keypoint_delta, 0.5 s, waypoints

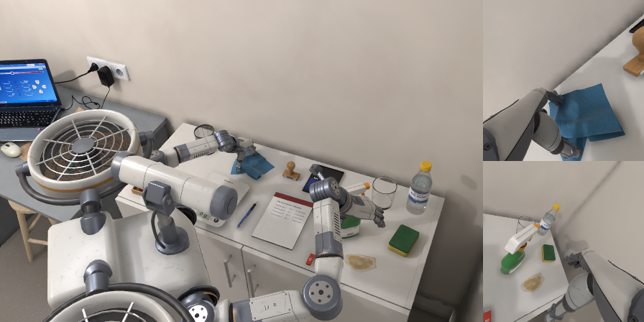R 214 1070 806, 0 100 0, 96 0 29, 96, tips 15 -12 123, 21 106 124, 4 106 125, -13 107 122, -28 104 102. L -110 1289 1303, -1 100 2, -50 1 -87, 89, tips 15 6 124, 24 -97 125, 6 -101 125, -10 -40 66, -21 -39 59. Camera 1303, -7 70 71, 100 10 0

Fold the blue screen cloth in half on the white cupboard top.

R500500500 L507503500492499494509502499t500506499i500493500m501492500r500500500l500500500
